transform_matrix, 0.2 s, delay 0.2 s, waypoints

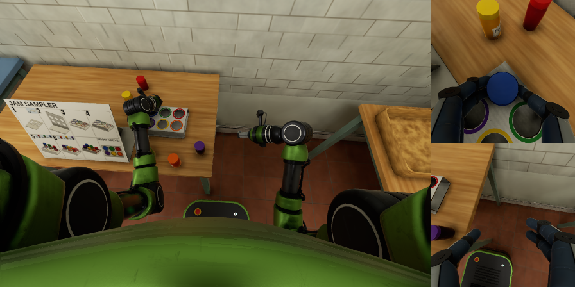R 448 -125 167, 53 15 -84, 26 -97 -1, 76, tips 0 -47 145, 12 46 147, -12 46 147. L 604 364 71, 34 40 -85, 72 -70 -4, 39, tips 0 27 144, 12 -28 146, -12 -29 146. Base. Camera 92 4 821, 41 2 -91, 6 -100 0
right matrix: 0.810 0.256 0.527 0.448 0.210 -0.967 0.145 -0.125 0.547 -0.007 -0.837 0.167; gripper: 0.076; thumb: 0.000 -0.047 0.145; index: 0.012 0.046 0.147; middle: -0.012 0.046 0.147
left matrix: 0.608 0.716 0.342 0.604 0.598 -0.697 0.397 0.364 0.522 -0.037 -0.852 0.071; gripper: 0.039; thumb: 0.000 0.027 0.144; index: 0.012 -0.028 0.146; middle: -0.012 -0.029 0.146
base: 0.000 0.000 0.000

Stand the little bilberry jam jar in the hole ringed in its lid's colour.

right matrix: 0.808 0.262 0.528 0.448 0.216 -0.965 0.149 -0.125 0.548 -0.006 -0.836 0.167; gripper: 0.077
left matrix: 0.600 0.726 0.335 0.604 0.607 -0.686 0.401 0.365 0.521 -0.037 -0.853 0.069; gripper: 0.024; thumb: 0.000 0.018 0.142; index: 0.012 -0.020 0.144; middle: -0.012 -0.019 0.144
